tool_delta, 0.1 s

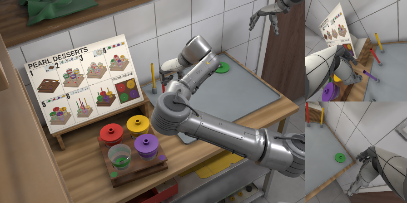R 456 865 1378, 0 100 0, -80 0 60, 104, tips 9 -10 133, 25 112 135, 6 113 135, -11 113 131. L 6 899 1070, -2 100 0, 96 2 -28, 22, tips 14 -24 134, 17 -78 135, 7 -47 81, -11 -43 71. Base. Camera 1112, -5 68 73, 100 8 0

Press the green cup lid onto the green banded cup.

R500500500r500500500 L555515505501501510501t500500500i500500500m500500500r500500500 B500500500
